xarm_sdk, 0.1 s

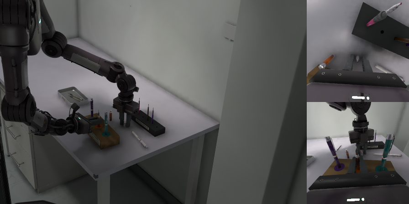R 349 96 75, 84 50 -21, 51 -86 0, 10. L 475 148 16, 0 0 -100, 69 -72 0, 25. Base. Camera 204 -1387 998, 22 85 -48, 97 -22 6
right.set_servo_cartesian([348.8, 96.1, 74.7, 180.0, -77.9, 30.9])
right.set_gripper_position(74)
left.set_servo_cartesian([475.0, 147.7, 15.8, -179.8, 0.0, 44.0])
left.set_gripper_position(190)
base.move(0.0, 0.0, 0.0)

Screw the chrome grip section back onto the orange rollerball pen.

right.set_servo_cartesian([348.6, 96.4, 74.7, 180.5, -77.9, 30.5])
right.set_gripper_position(4)
left.set_servo_cartesian([474.7, 147.8, 14.8, -179.8, 0.0, 43.9])
left.set_gripper_position(0)
base.move(-0.1, -0.2, 0.0)
